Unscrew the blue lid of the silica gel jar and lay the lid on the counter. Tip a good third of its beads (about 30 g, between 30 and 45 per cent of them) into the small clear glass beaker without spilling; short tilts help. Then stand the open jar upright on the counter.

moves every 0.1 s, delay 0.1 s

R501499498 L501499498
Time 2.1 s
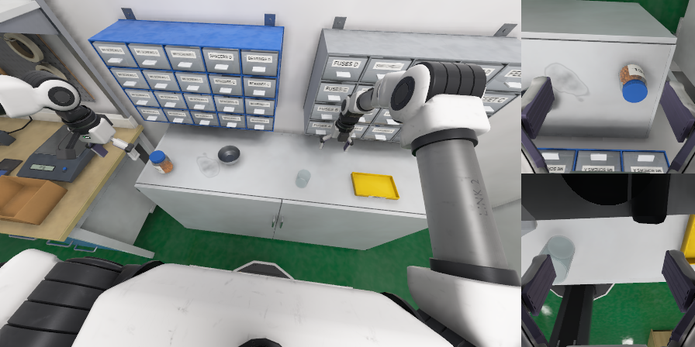C557 R582650377500600500599500488096e574547314 L390611335500600500401500512096e360532266

L498504503498504499500
L495512511495511498500
L492519519494517497500
L491522525495519497500
L490524529497519498500
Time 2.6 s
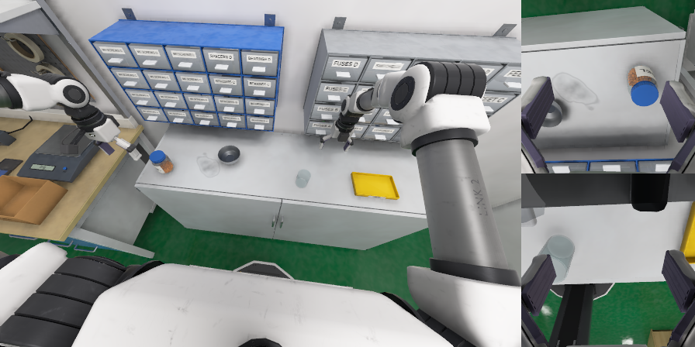C557 R582650377500600500599500488096e574547315 L387618342503600491405506532096e368527279

L489526531499519498500
L489528532500520499500
L489529533501520500500
L490531535503520500500
R501500499 L491533536504520500500
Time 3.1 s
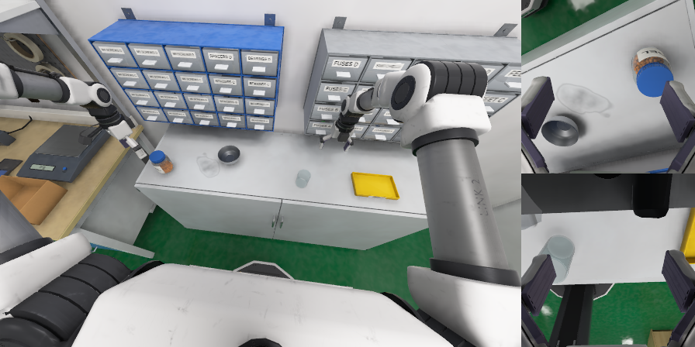C557 R582650376500600500599500488096e574546314 L381633359502599488422509562096e382532302

L491534537505520500500
L491534537507519500500
L491532535508518500500
L491528531508516500500
L494519521506511500500
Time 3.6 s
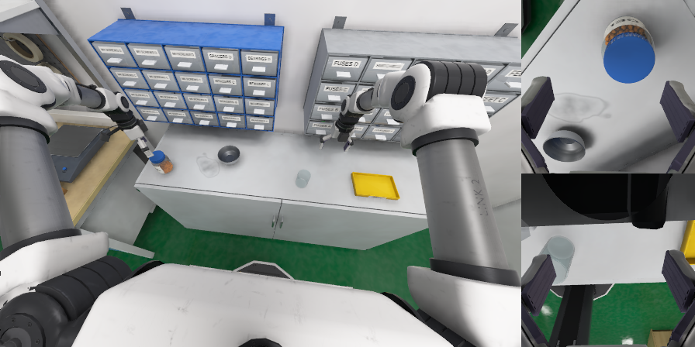C557 R581650376500600500599500488096e574546314 L376650378500600497446503584096e393549317

L497508509504505500500
L500500501
hold
hold
hold
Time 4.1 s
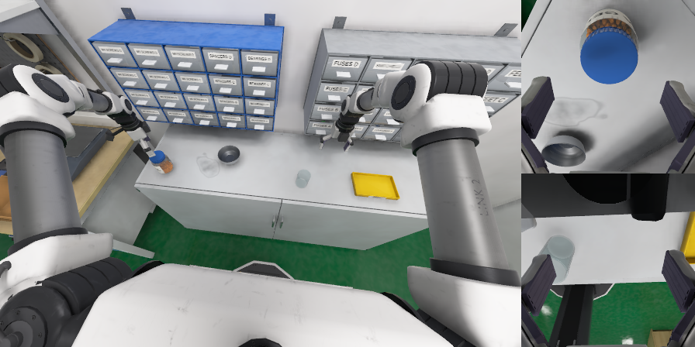C557 R581650376500600500599500488096e574546314 L375653381500600500450500587096e393551319

hold
L501498498
L501497497
hold
hold
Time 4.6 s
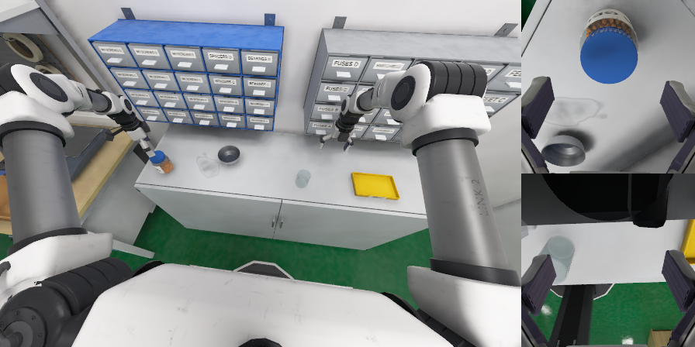C557 R581650376500600500599500488096e574546314 L375653380500600500450500587096e393551318

hold
L501500498
L501508498
L501516499
L500521499
L500521499
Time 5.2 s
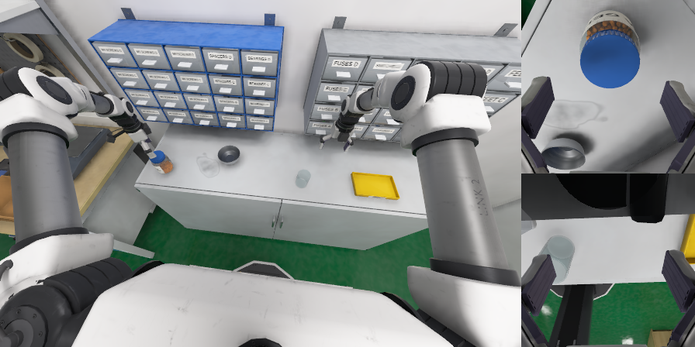C557 R581650376500600500599500488096e574546314 L375657381500600500450500587096e394555320

L501519499
L501517499
L501514498
L501511498
L501506498
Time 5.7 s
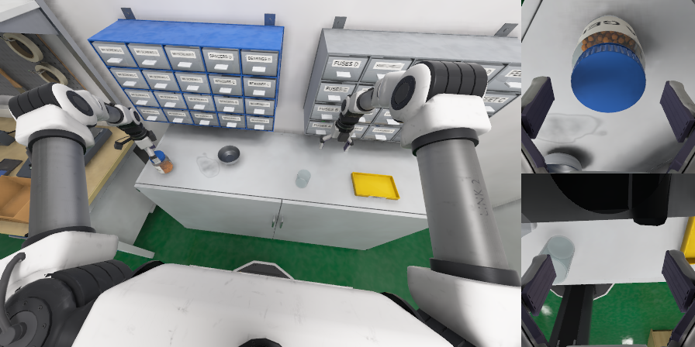C557 R581650376500600500599500488096e574546314 L375667381500600500450500587096e396562323

hold
hold
L501498498500500500460
L501498498500500500460
L501498498500500500460
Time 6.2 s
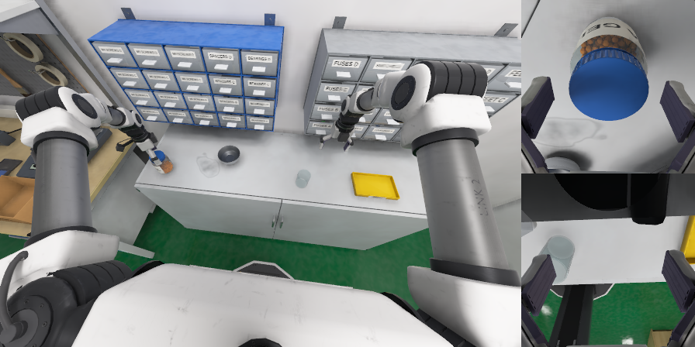C557 R581650376500600500599500488096e574546314 L375668381500600500450500587089e396563323

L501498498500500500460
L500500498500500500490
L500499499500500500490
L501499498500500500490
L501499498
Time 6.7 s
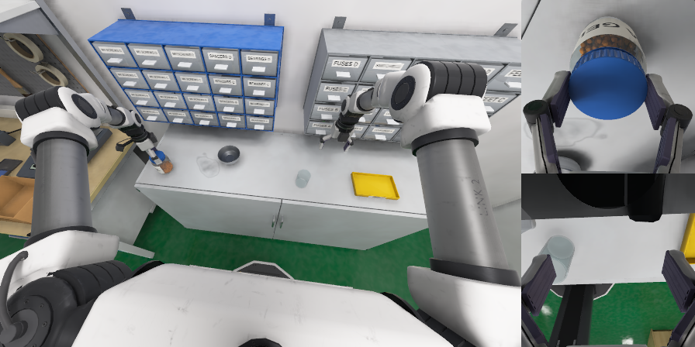C557 R581650376500600500599500488096e574546314 L375668381501600500450500587066e395563323

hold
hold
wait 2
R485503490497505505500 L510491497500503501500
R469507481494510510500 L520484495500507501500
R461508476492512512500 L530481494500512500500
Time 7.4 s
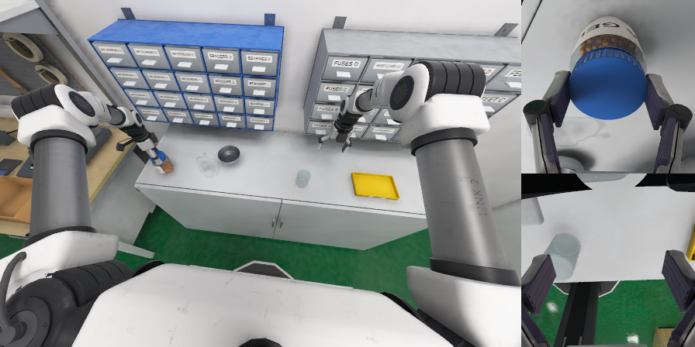C557 R575651373494600496598505481096e572546314 L379666380499600500454499589066e396558322

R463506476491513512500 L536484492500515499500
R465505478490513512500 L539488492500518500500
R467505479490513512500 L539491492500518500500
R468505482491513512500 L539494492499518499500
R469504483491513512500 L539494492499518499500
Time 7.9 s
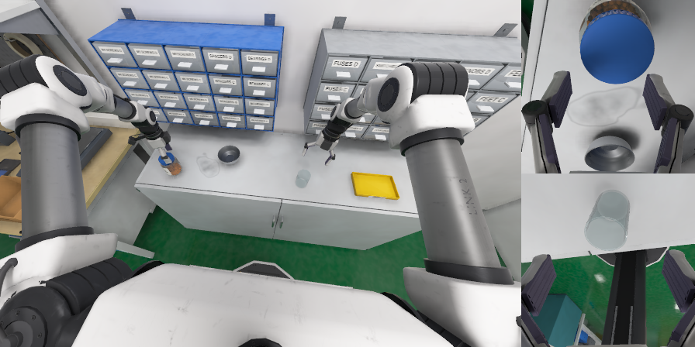C557 R557655363472595484589519457096e567547315 L397661377500600500483500599068e404548323

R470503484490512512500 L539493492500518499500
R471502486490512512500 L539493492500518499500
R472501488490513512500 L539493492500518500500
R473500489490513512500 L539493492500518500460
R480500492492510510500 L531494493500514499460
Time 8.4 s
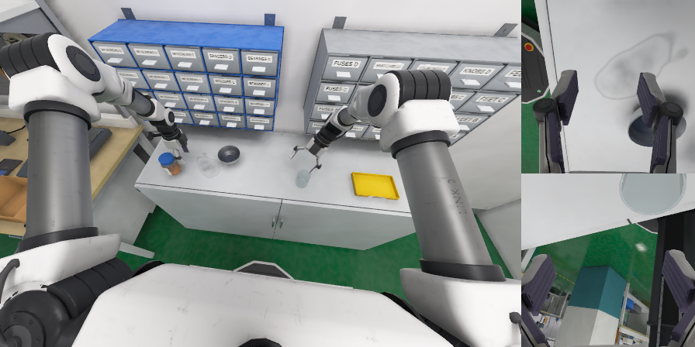C557 R542656357451584477572525436096e565551316 L417658373499600500515500599056e416540325

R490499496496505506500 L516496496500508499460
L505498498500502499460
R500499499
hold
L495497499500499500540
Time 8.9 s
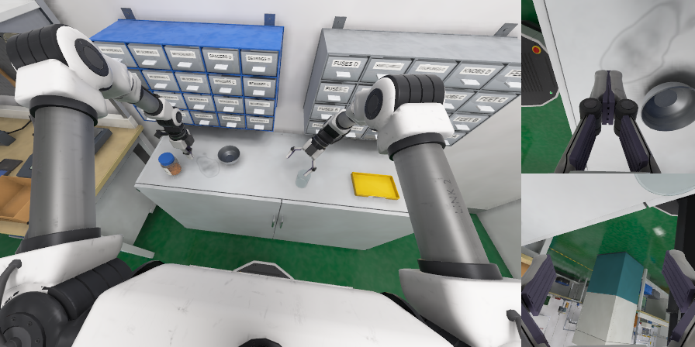C557 R539656356446581477568526432096e565552316 L421657373500600500521500598000e419539325

R501499498 L481494501500497500540
L467492503500495500540
L458493504500494500540
L455495505500493501540
R500499499 L455497505500493501540
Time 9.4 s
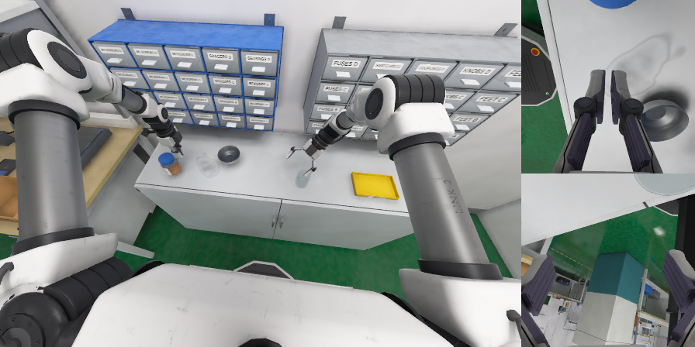C557 R539656356446581477568526432096e565552316 L405655375501600500513500599028e406541322

L457498505500493501540
L460499504500494501540
L468499503500495501539
L482499501
hold
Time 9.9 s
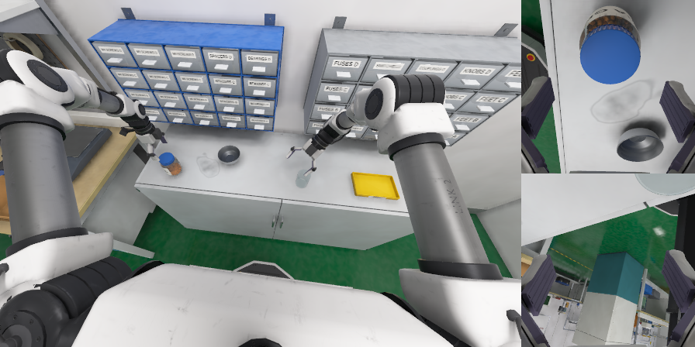C557 R539656356446581477568526432096e566552316 L387655377501600500504500600096e397547319

hold
hold
hold
hold
L501510499
L501521499
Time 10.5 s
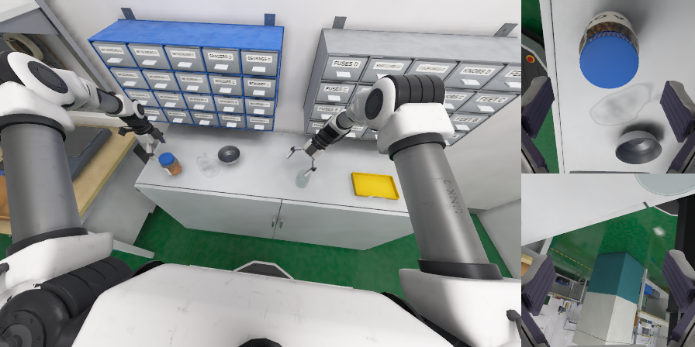C557 R539656356446581477568526432096e565552316 L387655378500600500504500600096e397548320

L501525499
L501523499
L501519498
L501515498
L501508498
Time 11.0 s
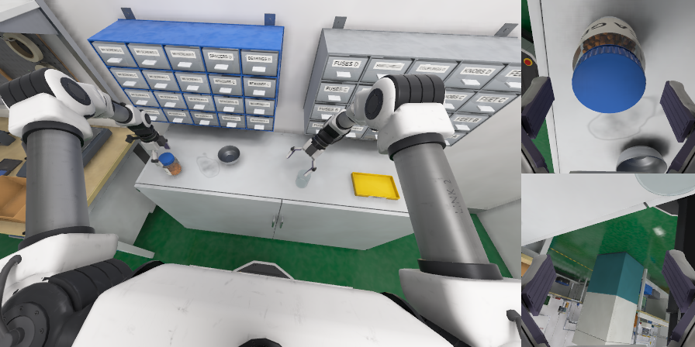C557 R539656356446581477568526432096e565552316 L387667378500600500504500600096e399556323

hold
hold
L501498498500500500460
L501498498500500500460
L501498499500500500460
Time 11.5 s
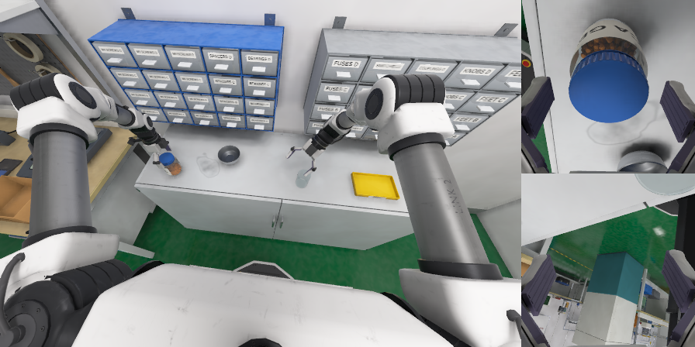C557 R539656356446581477568526432096e565552316 L387669378500600500504500600088e400557324

L501498499500500500460
L501500498500500500490
L500499498501500500490
L500499498500500500490
hold
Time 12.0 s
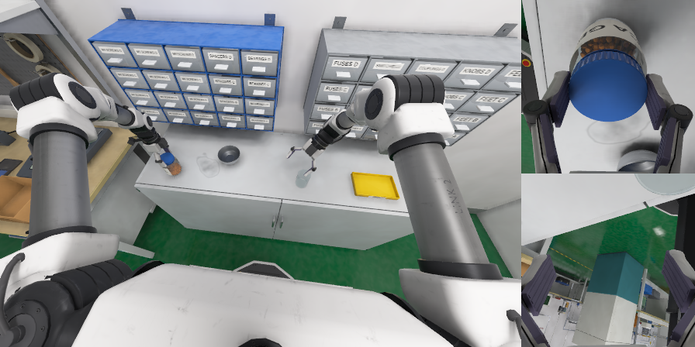C557 R539656356446581477568526432096e565552316 L387668378500600500504500600067e399557324

L501500499500500501500
hold
hold
hold
hold
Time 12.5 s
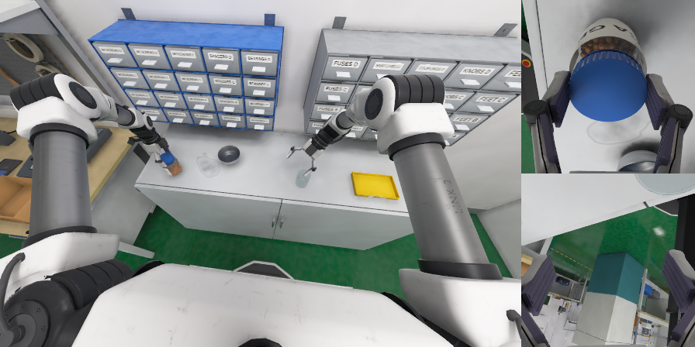C557 R539656356446581477568526432096e565552317 L387668378500600500504500600067e400557324

hold
R493500499497504503500 L505493498500501500500
R484500499494507507500 L511487497500502500500
R480501499493509509500 L521483496501506500500
R481500499493509510500 L531483494500511500500
R482499500493509510500 L542485492500515500500
R482499501493509510500 L551487491500518500500
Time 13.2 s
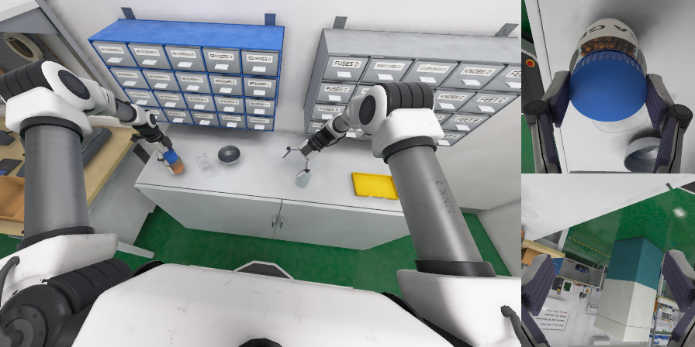C557 R531656357433571476556526421096e565558318 L397663376500600500515500599067e405548323

R482500502493509509500 L555488490500519500500
R482500502492508509500 L556488490499520499500
R482499502492508510500 L556488490499520499500
R482499502493509510500 L556488489500520499500
R483498503493509510500 L556487490500520499500
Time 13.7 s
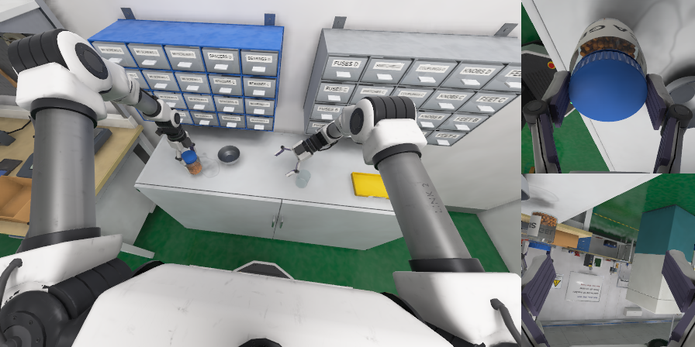C557 R521656359420556478540522411096e563566319 L424658372499600500548500588067e424538325

R483498503492509510500 L557486490500520499500
R483498504492508510500 L557486490500520499500
R483499504493508510500 L557486490500520499500
R483499504493508510500 L557487491499520499500
R483499505492508510500 L556487493499520499500
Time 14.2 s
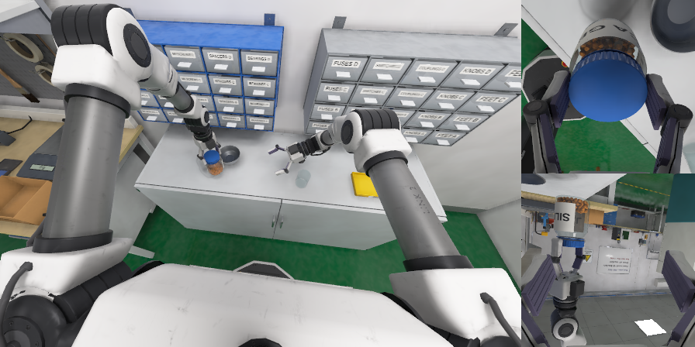C557 R512656361409539484523514404096e561574319 L452652367499600500575500566067e450531323

R483499505492508510500 L554489494500519499500
R482498506492508510500 L550492495500518499500
R482498506492508509500 L541494496500515498500
R482499505493508509500 L532496497500511498500
R489499503496505506500 L518498499500506499500
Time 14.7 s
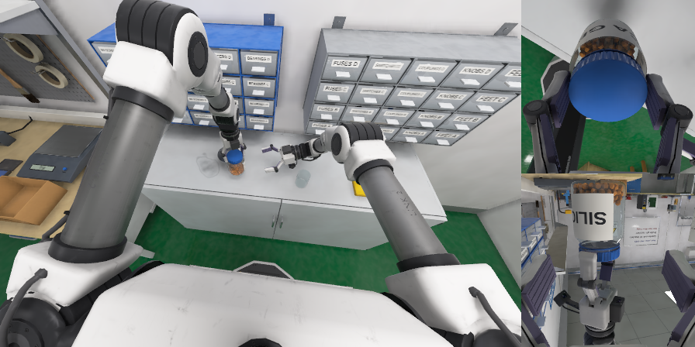C557 R502656365403521492509502400096e557583319 L476648365499600500592501540067e471530317

L507499499
hold
L500498499500500499500
hold
hold
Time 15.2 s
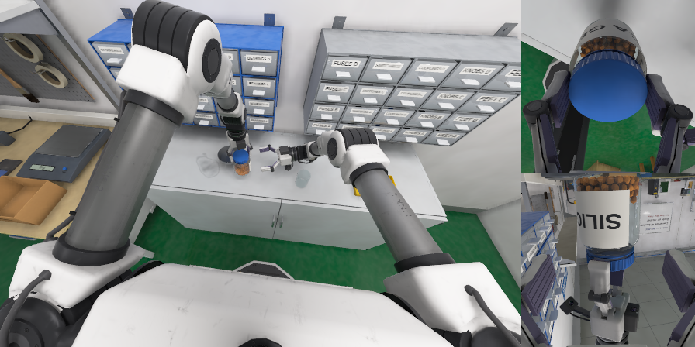C557 R500656366402517495505500400096e557585318 L479648365500600500593500537067e472531316

hold
hold
R499498497
hold
hold
hold
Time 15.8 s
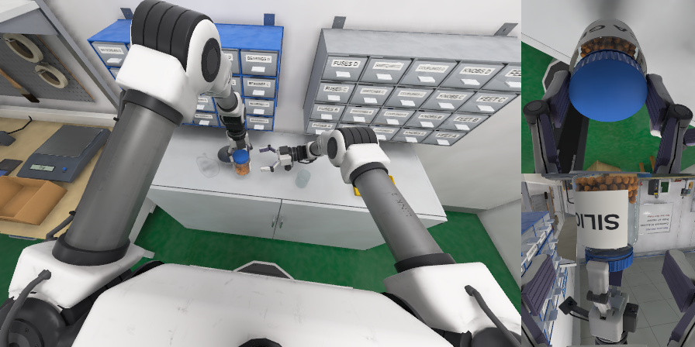C557 R500655366402518495505500400096e557584319 L480648365500600500593500537067e472531317

R485505497
R471511497
R464513496
R466510497
R470507497500501500500
R475504496
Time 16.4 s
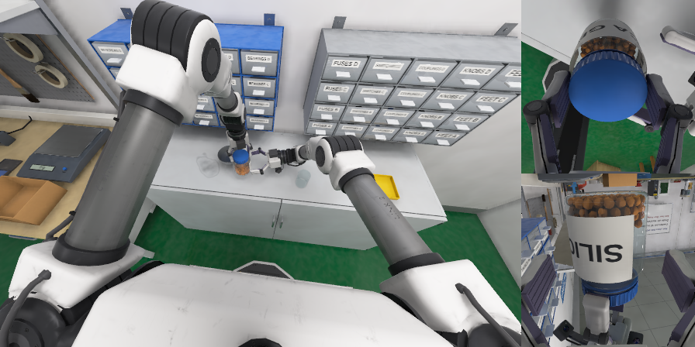C557 R486661365402517494506500400096e548592316 L480648365500600500593500537067e472531316

R481502497
R485500497
R491499498
hold
hold
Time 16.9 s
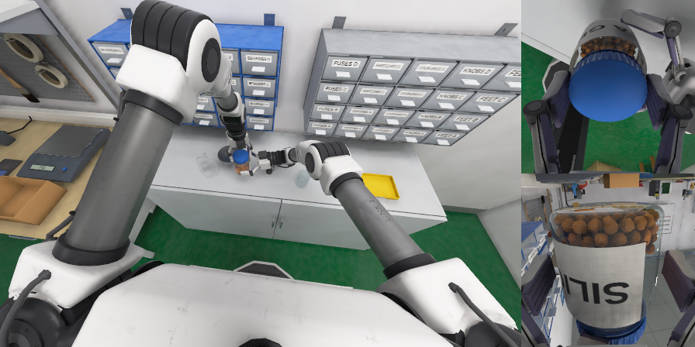C557 R478662365402518495505500400096e544593315 L480648365500600500593500537067e472531317

R501499498500500500460
R501499498500500500460
R501499498500500500460
R500498498500500500460
R500498498500500500490
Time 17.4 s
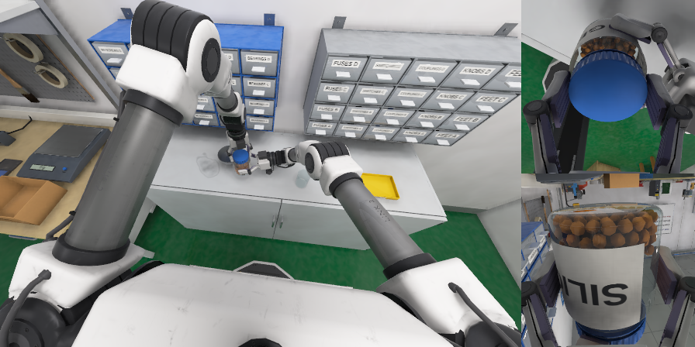C557 R478662365402518495505500400078e544593315 L480648365500600500593500537067e472531317

R500498498500500500490
R500499498500500500490
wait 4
L501498498500478500500
L501498498500455500500
L501498499501441500500
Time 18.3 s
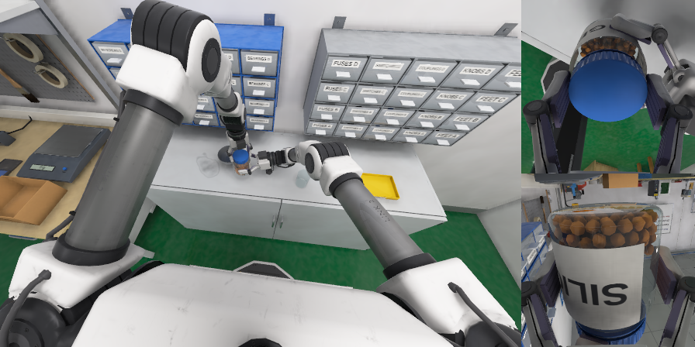C557 R478662364402517492508500400078e544595315 L480648365500600500586500552067e473530316

L500498499501439500500
L500498499500441500500
L501498499500442500500
L501498499500443500500
L501498499500443500500
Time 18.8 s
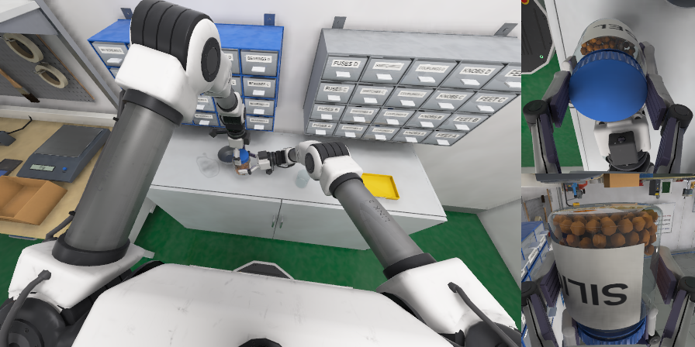C557 R478662365402517495505500400078e544594315 L480648365500600500499500600067e473530316

L501498499500444500500
L501498499500444500500
L501498499500444500500
L500498499500443500500
L500498500500443500500
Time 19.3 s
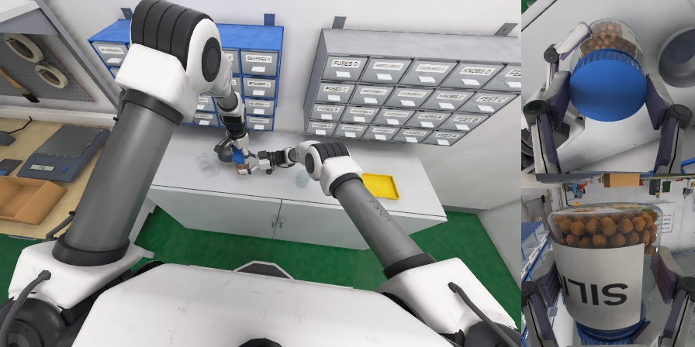C557 R478662365402517495505499400078e544594315 L480647365500600500415500553067e473530316

L500498500500443500500
L501498500500443500500
L501498500501443500500
L501498499501443500500
L500498499500443500500
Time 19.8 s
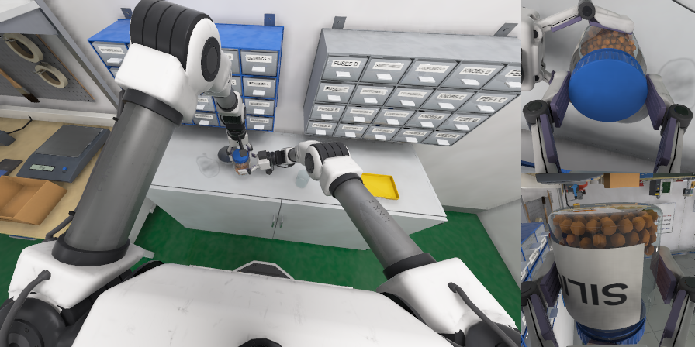C557 R478662365402517495505499400078e544594315 L480647365500600500410500456067e473530316

L500498500500444500500
L500498500500444500500
L500498499500444500500
L500498499500443500500
L500498499500443500500
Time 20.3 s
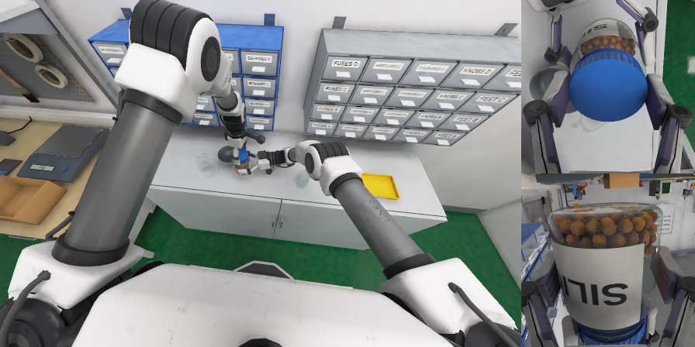C557 R478662365402518495505499400078e544593315 L480647365500600500489500401067e472530316

L500498499500443500500
L500498499500443500500
L500497499500448500500
L500492498500466500500
L500488498500486500500
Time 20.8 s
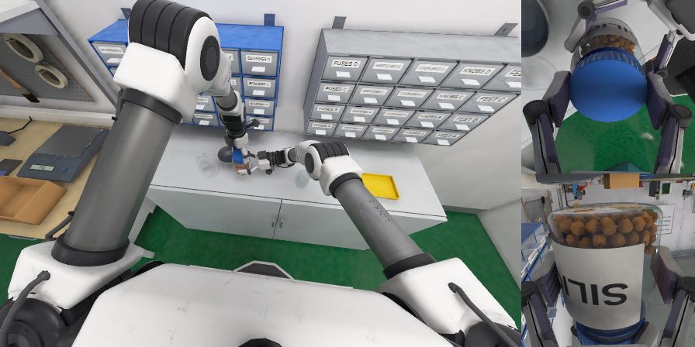C557 R478662365402518495505500400078e544594315 L480646365501600500575500434067e472529316

hold
L501496498
hold
hold
L500499499
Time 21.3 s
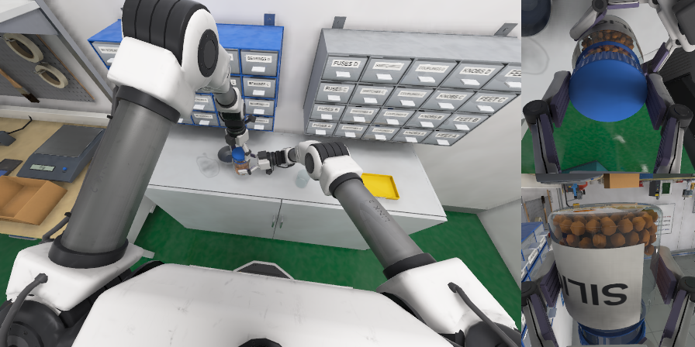C557 R478662365402518495505500400078e544594315 L480644365501600500579500438067e472528315

L500494499
L500486499
R509498502503501500500 L501484498
R525499510508504499500 L501490498
R540501517513506498500
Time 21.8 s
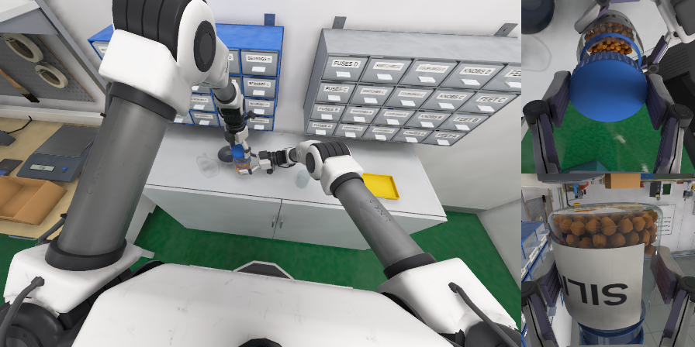C557 R482662367402518498503505400078e547593316 L480639365501600500579500438067e473525313

R546503521515506497500
R547504521516506497500 L502510499500502501500
R547506521516507497500 L504527499500505501500
R547507521516507498500 L506543499500507500500
R546508520515507498500 L507551499500508499500
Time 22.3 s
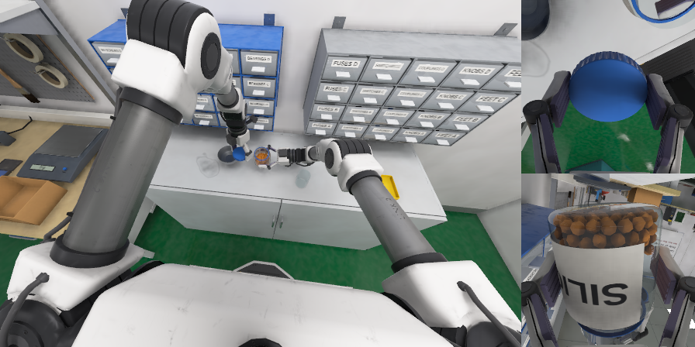C557 R506665378403521515493532406078e560595317 L481649365500600499575500434067e473532317

R547509519516507497500 L508554499501508499500
R548508518516507497500 L508555499501508500500
R549507515516507497500 L509554499501508500500
R549507512516507498500 L509553499501508500500
R549505508516507498500 L508547499502507499500
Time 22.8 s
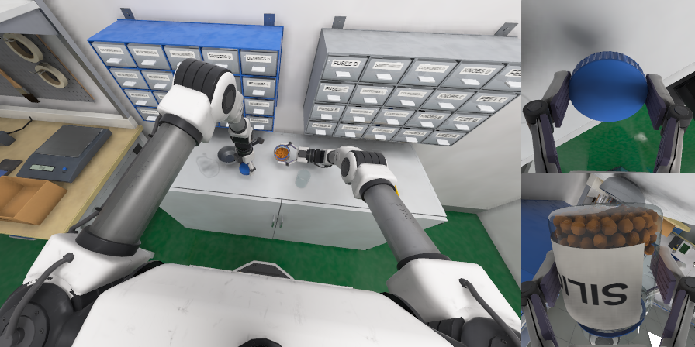C557 R531670387407519532485558420078e574604314 L485677365500600499565499424067e475555325

R550502502516507498500 L506539499501505499500
R549497494516507497500 L503529499
R548492485516507497500 L500521498
R539487479514506498500 L499512498
R528486477511504498500 L499504498501500500500
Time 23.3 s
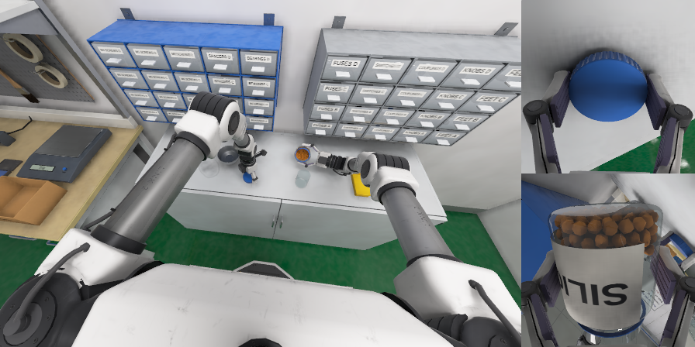C557 R556669384413512548479578441078e588599312 L487692365500600499561499421067e474569327

R515488481508502499500 L499501499501500500529
R505493490
R499497497501500500500
hold
hold
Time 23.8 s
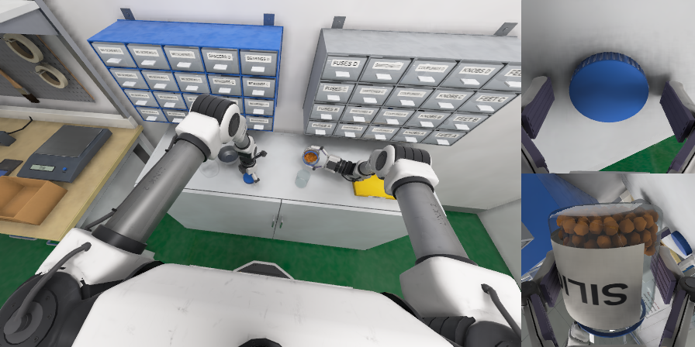C557 R560667380414510551478582447078e592594312 L487693365500600500561500421096e474569327

L499498498
L498490497
L496476497
L490464492499499501500
L483459484499499502500
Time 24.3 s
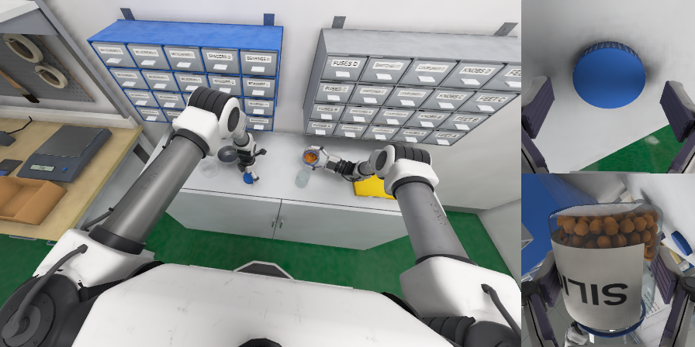C557 R560667380414510550478582447078e592594312 L485684364500600500562500421096e475561326

L477461477499498503500
L473466471498498503500
L470470467497497503500
L470474464497497503500
L472478464498498503500
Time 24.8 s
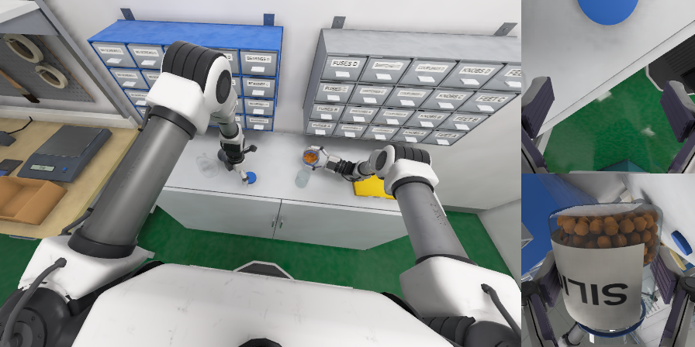C557 R560667380414510550478582447078e592594312 L472668350495600498565502424096e473540321

L475481466498498503500
L482486474
L491493485
hold
L500500498499500501500
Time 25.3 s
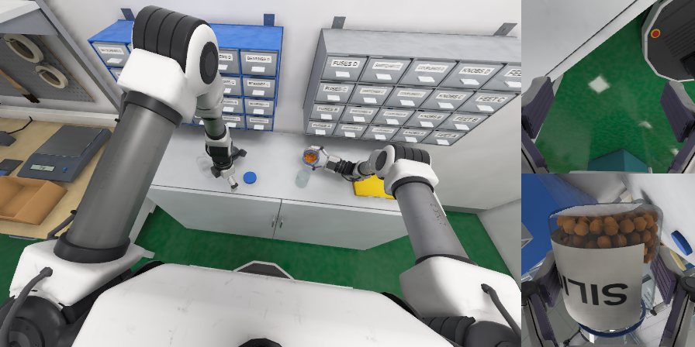C557 R560667380414510551478582447078e592594313 L465662341493600497566502425096e470532319

hold
hold
hold
hold
L499500498
R499497499 L498500498
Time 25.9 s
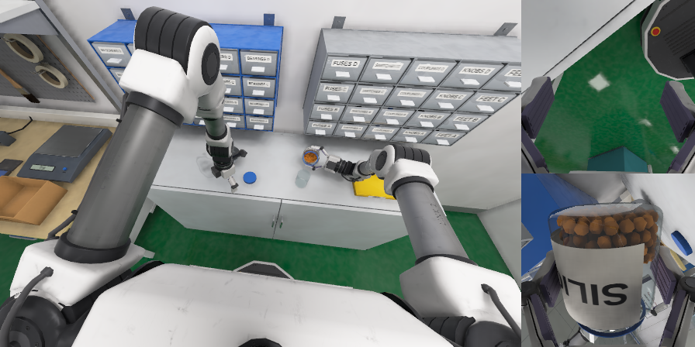C557 R560667380414510551478582447078e592594312 L465662340492600496566502425096e471533318

hold
hold
hold
R497501498507500497500
R495502498515500494500 L500499499
R494498496518500493500
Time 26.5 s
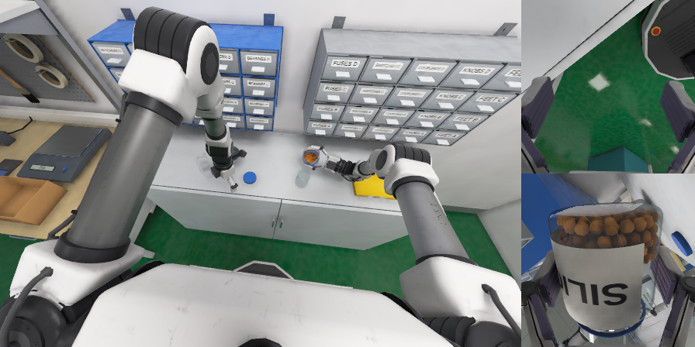C557 R559667380415509551480586452078e591595312 L464662340492600496566502425096e471533318

R495493493518500493500
R496490491518500492500
R496491489518499492500
R496492491518499493500
R497493494518499493500
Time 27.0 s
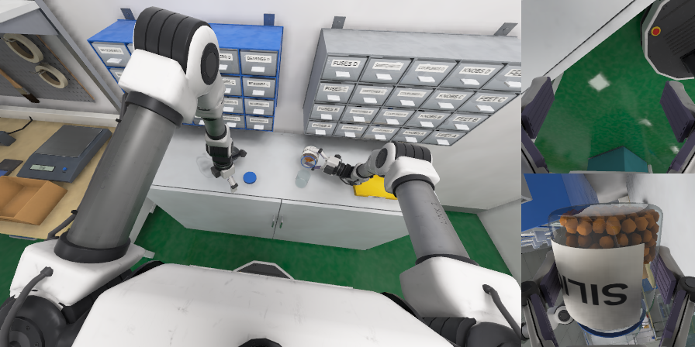C557 R558664376415504553493598482078e591592313 L464662340492600496566502425096e471533318

R497494495518500493500
R497494495518500493500
R497493493519500493500
R497493493518500493500
R497493493515500494500
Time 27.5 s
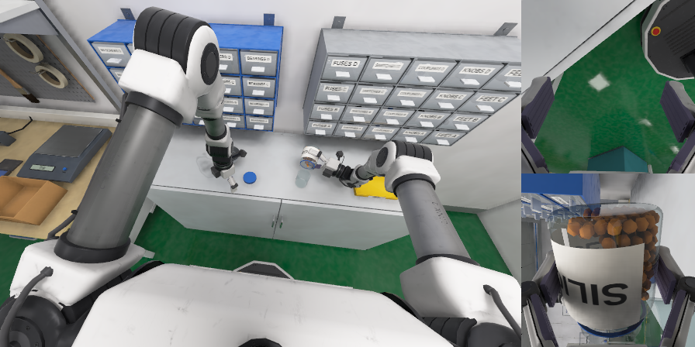C557 R557662374415497553506599515078e591591313 L464662340492600496566502425096e471533318

R497493494513499495500
R497494494511499496500
R498495495509500496500
R498495496508500497500
R498495496507500498500
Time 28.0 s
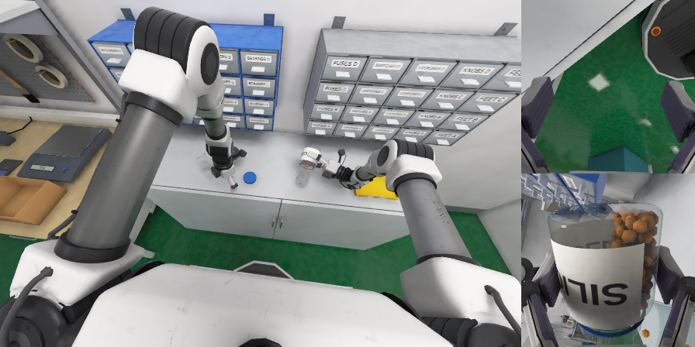C557 R556660372415494552514593534078e591590313 L464662340492600496566502425096e471533318

R498496496505500498500
R498497497503500498500
R499498498502500499500
R499498499
hold
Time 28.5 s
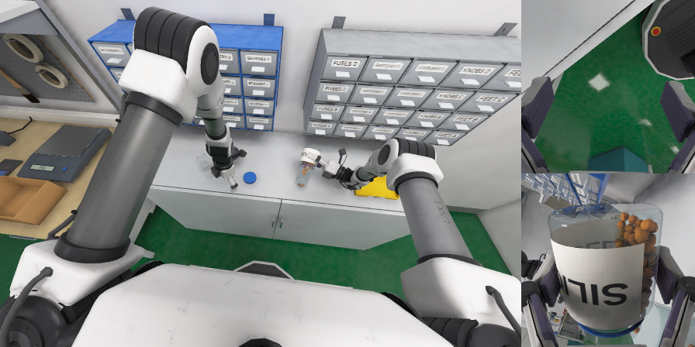C557 R555659371415492552517590541078e591590314 L464662340492600496566502425096e471533318

hold
hold
hold
hold
hold
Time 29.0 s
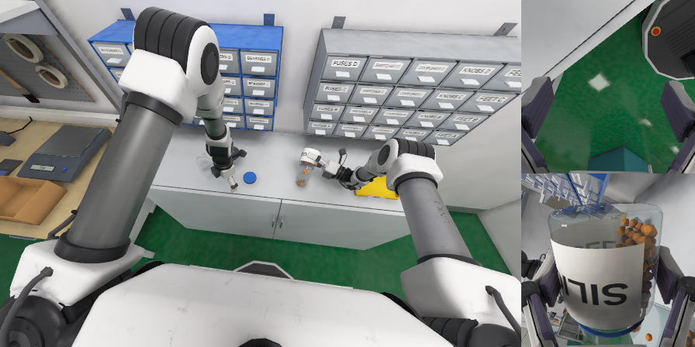C557 R555659371415492552517590541078e591590314 L464662340492600496566502425096e471533318

hold
hold
hold
hold
hold
